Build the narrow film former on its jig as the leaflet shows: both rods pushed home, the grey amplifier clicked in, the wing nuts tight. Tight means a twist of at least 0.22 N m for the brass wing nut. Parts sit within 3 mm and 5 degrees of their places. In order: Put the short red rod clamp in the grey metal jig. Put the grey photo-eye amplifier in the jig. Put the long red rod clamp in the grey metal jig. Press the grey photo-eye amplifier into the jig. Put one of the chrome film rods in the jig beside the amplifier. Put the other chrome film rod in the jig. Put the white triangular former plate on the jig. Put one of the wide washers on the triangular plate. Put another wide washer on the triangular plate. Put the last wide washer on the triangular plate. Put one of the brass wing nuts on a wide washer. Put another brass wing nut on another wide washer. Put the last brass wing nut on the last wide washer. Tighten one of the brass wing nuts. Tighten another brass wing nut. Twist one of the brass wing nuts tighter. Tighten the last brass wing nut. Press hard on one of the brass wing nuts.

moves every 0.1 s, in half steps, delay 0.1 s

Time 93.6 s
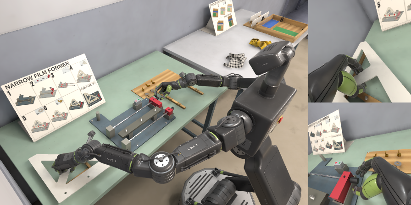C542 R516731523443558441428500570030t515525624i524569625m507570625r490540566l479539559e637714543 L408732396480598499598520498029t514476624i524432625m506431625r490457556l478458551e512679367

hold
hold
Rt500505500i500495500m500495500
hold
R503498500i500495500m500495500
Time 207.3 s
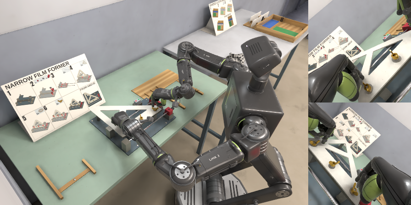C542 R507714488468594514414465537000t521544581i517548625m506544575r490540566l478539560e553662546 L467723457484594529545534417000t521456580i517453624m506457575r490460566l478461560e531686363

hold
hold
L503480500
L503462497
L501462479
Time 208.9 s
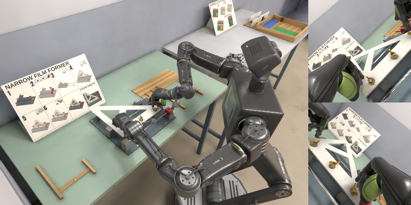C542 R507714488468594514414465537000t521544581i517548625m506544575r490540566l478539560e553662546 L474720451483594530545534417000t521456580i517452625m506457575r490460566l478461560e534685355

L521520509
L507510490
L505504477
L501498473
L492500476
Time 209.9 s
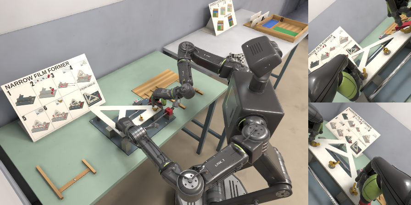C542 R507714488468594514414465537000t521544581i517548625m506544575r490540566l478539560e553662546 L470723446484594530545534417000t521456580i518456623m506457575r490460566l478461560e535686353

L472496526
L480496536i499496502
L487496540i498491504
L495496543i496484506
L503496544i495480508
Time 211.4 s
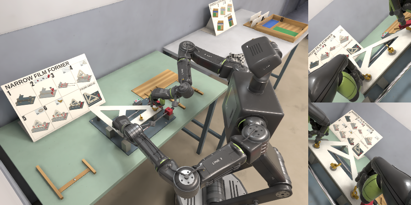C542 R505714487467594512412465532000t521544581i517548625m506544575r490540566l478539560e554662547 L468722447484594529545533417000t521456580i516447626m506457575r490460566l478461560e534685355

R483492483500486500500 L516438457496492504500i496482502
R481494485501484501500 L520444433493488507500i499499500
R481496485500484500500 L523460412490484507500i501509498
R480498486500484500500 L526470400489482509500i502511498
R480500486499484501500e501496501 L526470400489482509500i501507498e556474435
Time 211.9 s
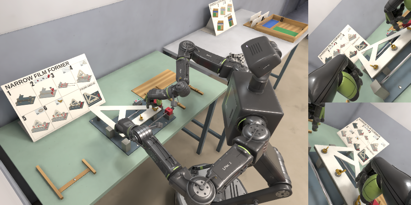C542 R499713482466594508408465518000t521544581i517548625m506544575r490540566l478539560e554661547 L473710427474594520553531421000t521456580i516447626m506457575r490460566l478461560e544677339

R481502488499486501500 L524470402487480507500i501505499e561470439
R483502489500486500500 L523470403487480507500
R486504492500488500500 L526472403487482507500i500501500
R489502495500492500500 L525472407489484509500
R491504495500492500500 L519478425490486507500
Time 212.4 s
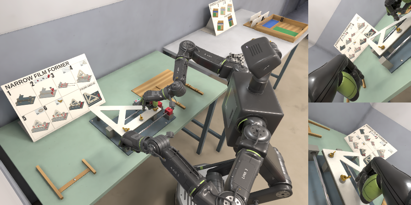C542 R494714478465594504407465508000t521544581i517548625m506544575r490540566l478539560e554661548 L479702399464593505563528428000t521456580i517452625m506457575r490460566l478461560e562672324

R491502495499492501500 L513484449493490504500
L508490474496494502500
L504494493497498500500
R501498501500500500500
hold
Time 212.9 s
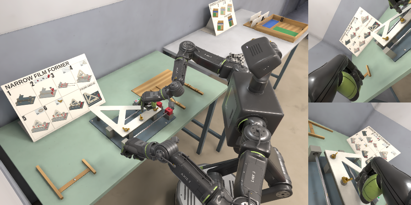C542 R492715477465594502407465505000t521544581i517548625m506544575r490540566l478539560e555662548 L480700392463593500566527430000t521456580i517453624m506457575r490460566l478461560e567671322

R504500498 L503498503
R513512493499500499500
R518524487
R512526490e490512488
R506522494e491508486
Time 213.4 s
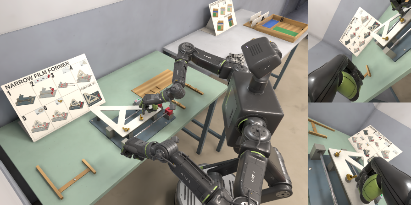C542 R495719475465594502406465505000t521544581i517548625m506544575r490540566l478539560e553664546 L481700392463593500566527430000t521456580i517453624m506457575r490460566l478461560e567671322

R508512486
R514504474
R503496465
R489498468
R474498478
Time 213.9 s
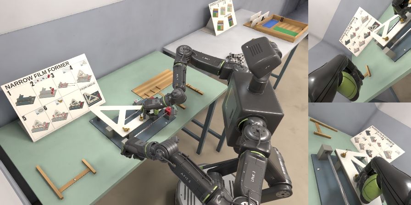C542 R495721468466594502406466505000t521544581i517547624m506544575r490540566l478539560e549666540 L481700392463593500566527430000t521456580i517453624m506457575r490460566l478461560e567671322

R464498491i500499500
R463498509e498494496
R471498525i499503501
R485496539i499505502
R501498545
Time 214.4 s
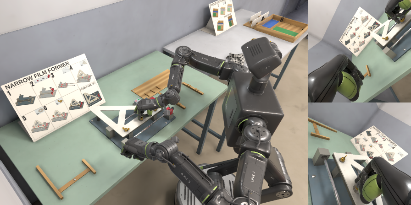C542 R487721471466594502406466505000t521544581i518545623m506544575r490540566l478539560e549665541 L480701392463593500566527430000t521456580i517453624m506457575r490460566l478461560e567671322

R519498541i499504502
R533498529i499504501
R541498512
R542500493
R532500475i500501500e487498479
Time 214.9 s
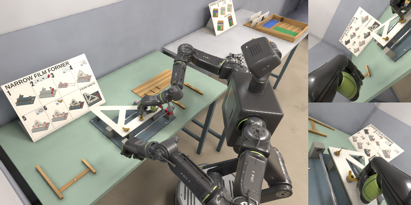C542 R494721476465594502406465505000t521544581i517550625m506544575r490540566l478539560e553666546 L480700392463593500566527430000t521456580i517453624m506457575r490460566l478461560e567671322

R519500463e479494469
R500498459i500501500
R484500465
R470498477
R462498494i499504501
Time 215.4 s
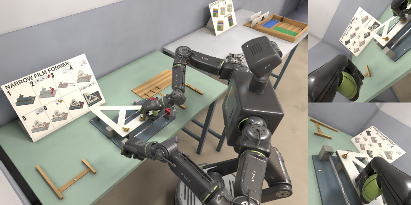C542 R493721467466594502406466505000t521544581i518546624m506544575r490540566l478539560e548666538 L481700392463593500566527430000t521456580i517453624m506457575r490460566l478461560e567671322

R465496514i499504501
R474498530
R488498541
R505498544e518494528
R524498536i499505502
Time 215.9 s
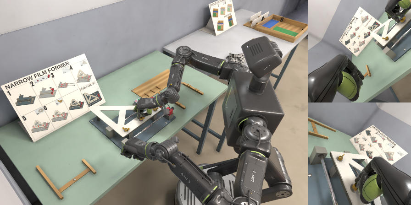C542 R488721474465594502406465505000t521544581i517547624m506544575r490540566l478539560e551666543 L480700392463593500566527430000t521456580i517453624m506457575r490460566l478461560e567670322

R536498526i499506502
R543500507i499505501
R542500488i500501500
R529500472
R515500461e479498469
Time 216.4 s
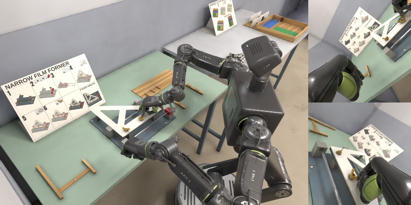C542 R496721473465594502406465505000t521544581i517551625m506544575r490540566l478539560e552666545 L481700392463593500566527430000t521456580i517453624m506457575r490460566l478461560e567670321

R498500459i500499500e476496461
R481498465
R466498481i500501500
R462498500
R468498519
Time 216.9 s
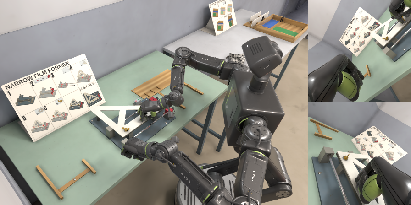C542 R490721467466594502406466505000t521544581i518544623m506544575r490540566l478539560e548666538 L481700392463593500566527430000t521456580i517453624m506457575r490460566l478461560e567670322

R477498533i499505502
R493498540i499506502
R508498544i499505502
R528498535e519492529
R540498522i499504501
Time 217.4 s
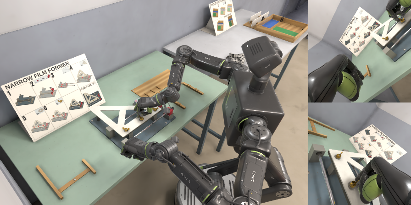C542 R490721476465594502406465505000t521544581i516553626m506544575r490540566l478539560e552666545 L480701392463593500566527430000t521456580i517453624m506457575r490460566l478461560e567670322

R541498500i500499500
R538498483i500497499
R523500470i501496499
R509500464i501493498
R502498472i501492498
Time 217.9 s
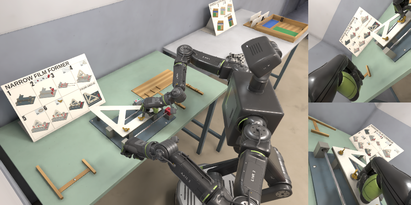C542 R496721473465594503406465506000t521544581i517551626m506544575r490540566l478539560e551667543 L481700392463593500566527430000t521456580i517453624m506457575r490460566l478461560e567671322

hold
R500498494
hold
R501498499
R490498490
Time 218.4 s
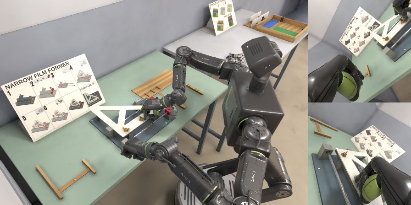C542 R495722469466594502406465505000t521544581i518545624m506544575r490540566l478539560e550667541 L481700392463593500566527430000t521456580i517453624m506457575r490460566l478461560e567671321

R478498482e487494473
R469498487
R465498502
R469498521
R481498537i499505502
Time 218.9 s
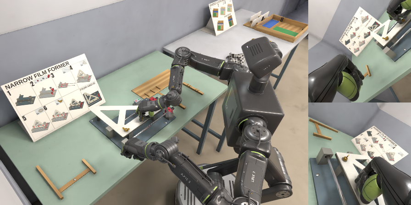C542 R488722468466594502406466505000t521543581i518543623m506544575r490540566l478539560e548666539 L481700392463593500566527430000t521456580i517453624m506457575r490460566l478461560e567671322

R498498542i499506502
R515498542i499504501
R530500532i499505502
R540500516i500501500e510492515
R542500496i500498499e500492500
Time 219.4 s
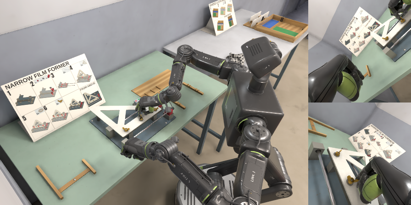C542 R492722476465594502406465505000t521544581i516553626m506544575r490540566l478539560e553666546 L480700392463593500566527430000t521456580i517453624m506457575r490460566l478461560e567670322

R535498481e491498486
R522500466i501496499
R507498457
R490498458i501496499
R472500471
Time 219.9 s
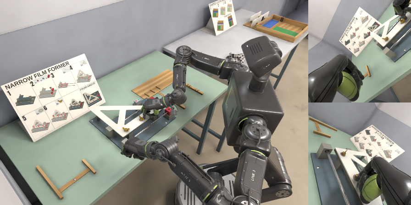C542 R494722468466594502406466505000t521544581i518547624m506544575r490540566l478539560e549667540 L481700392462593500566527430000t521456580i517453624m506457575r490460566l478461560e567670322

R463498490
R461498509i499501501
R471498528
R484498540i499504501e515492525
R504498542
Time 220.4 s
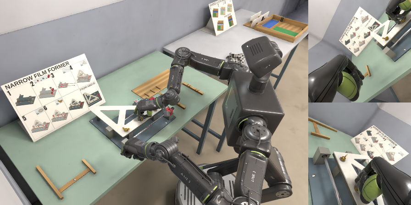C542 R486722472465594502406465505000t521544581i518545623m506544575r490540566l478539560e549667541 L481701392463593500566527430000t521456580i517453624m506457575r490460566l478461560e567671322

R521498539i499503501
R533496529i499503501
R541500512i499503501
R539502491
R529502475
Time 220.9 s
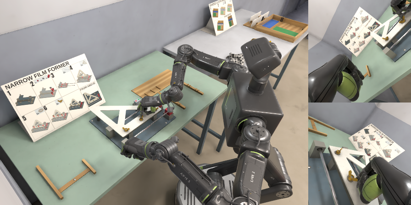C542 R494722476465594502406465505000t521544581i517552626m506544575r490540566l478539560e553667546 L480700392463593500566527430000t521456580i517453624m506457575r490460566l478461560e567672322

R515500470
R504500470e482494472
R495498468i501496499e482494469
R485498472
R476498482
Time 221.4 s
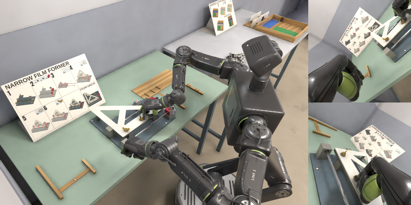C542 R494723469466594502406466505000t521544581i518546624m506544575r490540566l478539560e549667540 L481701392463593500567527430000t521456580i517453624m506457575r490460566l478461560e567671322

R460494495
R459496508
R462496519i499505502
R467496529i497513505
R470496535i497517507
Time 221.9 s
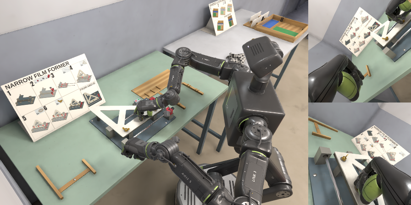C542 R486722469466594501406466503000t521542581i520533618m506544575r490540566l478539560e549668540 L481700391462593500566527430000t521456580i517453624m506457575r490460566l478461560e567671322

R477496533i496520508
R480496530i495523509
Ri495525509
Ri495527510
R482496527i494529510
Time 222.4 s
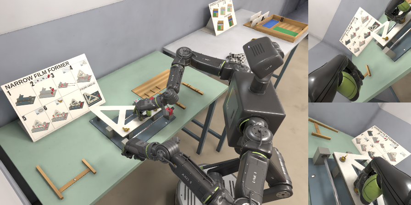C542 R486722469466594500406466503000t521542581i520533618m506544575r490540566l478539560e549668541 L481700391462593500566527430000t521456580i517453624m506457575r490460566l478461560e567671322

R496496516i494530510e498490496
R513492504i494533510
R521480495i495529508
R522466494i495527506
R525454523503502500500i496521503
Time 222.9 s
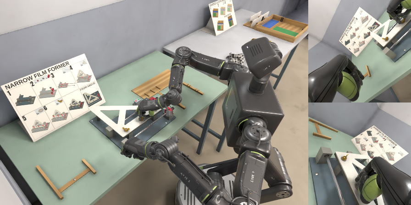C542 R491719468466594502406466504000t521544581i516556627m506544575r490540566l478539560e549666539 L480700392463593500566527430000t521456580i517453624m506457575r490460566l478461560e566671322

R533450559506500500500i497517502
R540460585506496500500i500498500e556470578
R545474598506494500500i502488498e570478583
R546482602507496498500i502486497e581482586
R546486602508496497500i501491498e590490580
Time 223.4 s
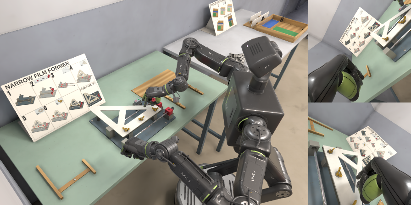C542 R501711489466594506406466500000t521544581i517552626m506544575r490540566l478539560e564659559 L481700392463593500566527430000t521456580i517453624m506457575r490460566l478461560e567671322

R542482601507496498500i501496499e599498575
R539482604507496498500e611504572
R537484607507496498500e618510562
R534482607507496498500e622514552
R535484605507496498500e624516541
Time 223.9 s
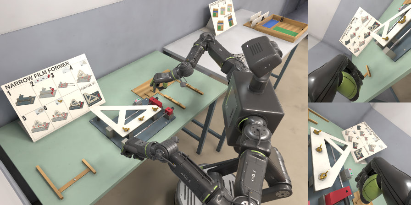C542 R512706520467594511406468494000t521544581i517548625m506544575r490540566l478539560e594661576 L481700392463593500566527430000t521456580i517453624m506457575r490460566l478461560e567671321

R541484602507496498500
R549482599507496498500
R553484592507496498500
R546486574506496500500
R534490551506498500500
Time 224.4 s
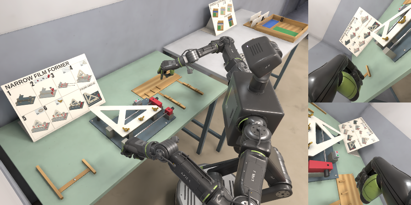C542 R524703543467593515406469489000t521544581i517548625m506544575r490540566l478539560e625670580 L481700392462593500566527430000t521456580i517453624m506457575r490460566l478461560e567671322

R516494526
hold
R500498500
hold
hold
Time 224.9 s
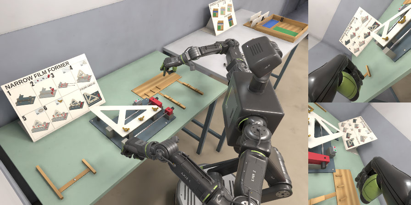C542 R525703546467593516406469488000t521544581i517548625m506544575r490540566l478539560e629671580 L481700392463593500566527430000t521456580i517453624m506457575r490460566l478461560e567671322

hold
L494506524504504498500
L486514553507510496500
L478522578508514494500
L473524593510518493500
L471524600511518491500
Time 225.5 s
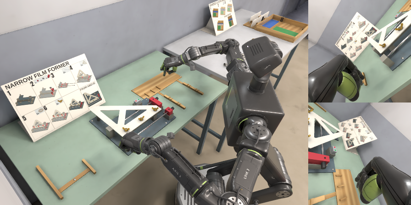C542 R525703546468593516406469488000t521544581i517548625m506544575r490540566l478539560e629671580 L476706410468594511559528425000t521456580i517453624m506457575r490460566l478461560e556673328

L471524600513518493500
L474524597513518493500e439514558
L474526594513518493500
L475524590511518491500
L478526584510516493500
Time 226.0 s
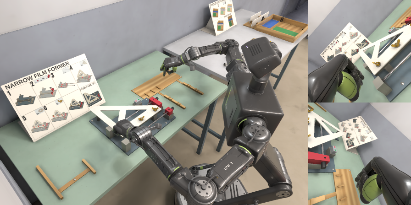C542 R525703546468593516406469488000t521544581i517548625m506544575r490540566l478539560e629672580 L469712434478595524550532419000t521456580i517453624m506457575r490460566l478461560e539679346

L482524568508512494500
L486516550507510496500
L494508524
L500502506
hold
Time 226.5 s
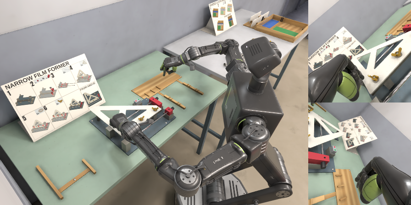C542 R525703546468593516406469488000t521544581i517548625m506544575r490540566l478539560e629672580 L466717446484594529545534417000t521456580i517453624m506457575r490460566l478461560e533683356

hold
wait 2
L500498497
hold
L501498496
hold
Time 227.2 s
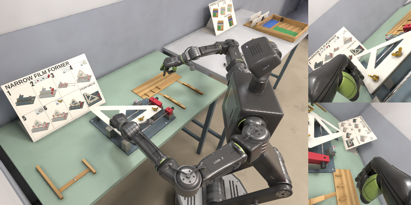C542 R525703546468593516406469488000t521544581i517548625m506544575r490540566l478539560e629672580 L466717446484594529545534417000t521456580i517453624m506457575r490460566l478461560e533683355

hold
hold
L514510497
L524524495
L518528495
L506522497
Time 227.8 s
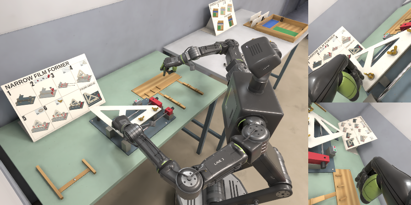C542 R525703546467593516406469488000t521544581i517548625m506544575r490540566l478539560e629672580 L469721445484594529545534417000t521456580i517453624m506457575r490460566l478461560e535685353

L497514503
L493504510
L489498517
L488496524
L491494530e485494530
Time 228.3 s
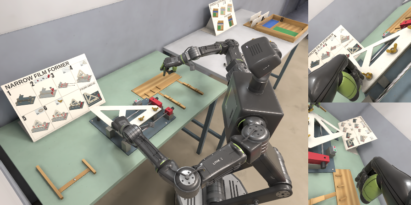C542 R525703546468593516406469488000t521544581i517548625m506544575r490540566l478539560e629672580 L466723449484594529545533417000t521456580i518458622m506457575r490460566l478461560e533686357

L494496536i500497501e485492530
L504496542i499492503
L514496546i498488505
L515496542i497485506
L517496538
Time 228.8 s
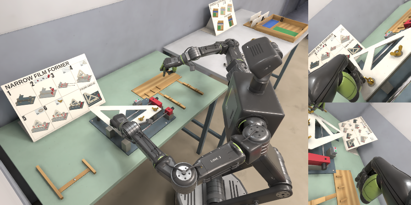C542 R524702544468593516406469488000t521544581i517548625m506544575r490540566l478539560e629671580 L465723452483594529546533418000t521458581i520466618m506457575r490460566l478461560e531685361

Li496478508
Li495476509
L515496531i495475509
L514496514
L515492495i495472509
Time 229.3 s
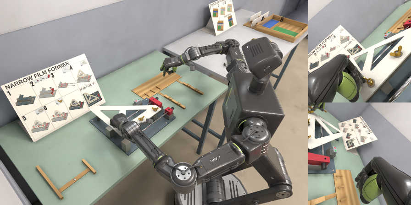C542 R525702545468593516406469488000t521544581i517548625m506544575r490540566l478539560e630672580 L466723451483594529545533417000t521457581i519461621m506457575r490460566l478461560e531685361

L514478486i495473508
L512462478501500501500i496476506
L514452456497494503500i498489502
R501496496500498500500 L518452429493488504500i501506499
L522458410490484507500i502511498e539460430
